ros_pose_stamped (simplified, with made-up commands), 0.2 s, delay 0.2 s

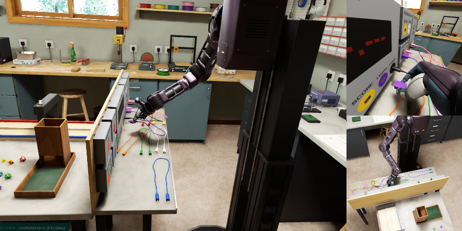R 438 -358 81, 56 0 -83, 1 -100 0, 4, tips 13 28 104, 13 52 106, 6 38 53, -8 36 47, -18 35 43. Base. Camera 361 859 611, -10 -92 -38, -100 8 6
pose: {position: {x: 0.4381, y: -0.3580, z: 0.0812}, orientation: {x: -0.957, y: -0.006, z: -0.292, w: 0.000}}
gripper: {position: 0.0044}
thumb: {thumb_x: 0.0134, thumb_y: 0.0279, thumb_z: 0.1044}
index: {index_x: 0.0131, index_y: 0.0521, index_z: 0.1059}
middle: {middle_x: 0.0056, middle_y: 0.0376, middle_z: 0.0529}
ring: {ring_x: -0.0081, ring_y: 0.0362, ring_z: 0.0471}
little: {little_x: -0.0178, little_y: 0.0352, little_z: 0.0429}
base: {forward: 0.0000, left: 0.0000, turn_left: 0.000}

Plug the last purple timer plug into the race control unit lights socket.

pose: {position: {x: 0.4533, y: -0.3585, z: 0.0794}, orientation: {x: -0.956, y: -0.002, z: -0.292, w: -0.002}}
gripper: {position: 0.0000}
thumb: {thumb_x: 0.0145, thumb_y: 0.0360, thumb_z: 0.1024}
index: {index_x: 0.0138, index_y: 0.0439, index_z: 0.1038}
middle: {middle_x: 0.0056, middle_y: 0.0376, middle_z: 0.0525}
ring: {ring_x: -0.0082, ring_y: 0.0364, ring_z: 0.0467}
little: {little_x: -0.0176, little_y: 0.0352, little_z: 0.0428}
base: {forward: 0.0000, left: 0.0002, turn_left: 0.000}
